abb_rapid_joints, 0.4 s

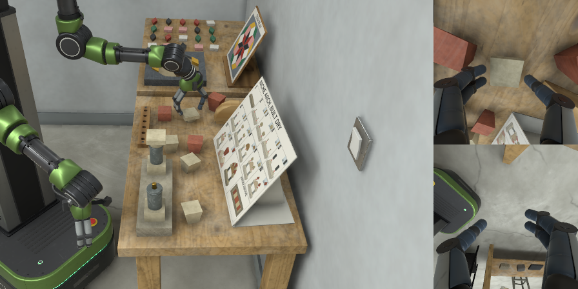R joints -4 23 49 18 -104 37, 517 -174 735, 0 -10 -99, 84 -54 6, 65, tips 0 -42 145, 12 40 146, -12 40 146. L joints 29 -4 97 -22 -59 -144, 426 451 813, 0 0 -100, 51 86 -1, 64, tips 0 40 145, 12 -41 146, -12 -41 146. Torso joints 693. Base. Camera 1279 -694 1772, -42 66 -62, 82 57 7
T_ROB_R: MoveAbsJ [-3.7,23.2,48.5,17.9,-104.1,37.4], vmax, fine, tool0;
T_ROB_R: g_MoveTo 64.7;
T_ROB_R: Set_thumb [0.0,-41.5,145.2];
T_ROB_R: Set_index [11.5,40.3,146.3];
T_ROB_R: Set_middle [-11.5,40.3,146.3];
T_ROB_L: MoveAbsJ [28.9,-4.4,97.4,-22.0,-59.2,-144.2], vmax, fine, tool0;
T_ROB_L: g_MoveTo 64.0;
T_ROB_L: Set_thumb [0.0,40.4,145.1];
T_ROB_L: Set_index [11.5,-40.6,146.3];
T_ROB_L: Set_middle [-11.5,-40.6,146.4];
Set_torso [692.5];
Set_base [0.0,0.0,0.0];

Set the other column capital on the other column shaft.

T_ROB_R: g_MoveTo 65.0;
T_ROB_R: Set_thumb [0.0,-41.8,145.2];
T_ROB_R: Set_index [11.5,40.6,146.3];
T_ROB_R: Set_middle [-11.5,40.6,146.3];
T_ROB_L: MoveAbsJ [28.9,-4.1,93.1,-23.0,-55.3,-142.4], vmax, fine, tool0;
T_ROB_L: g_MoveTo 65.2;
T_ROB_L: Set_thumb [0.0,41.8,145.0];
T_ROB_L: Set_index [11.5,-40.8,147.3];
T_ROB_L: Set_middle [-11.5,-40.9,147.4];
Set_base [-0.1,0.0,0.0];
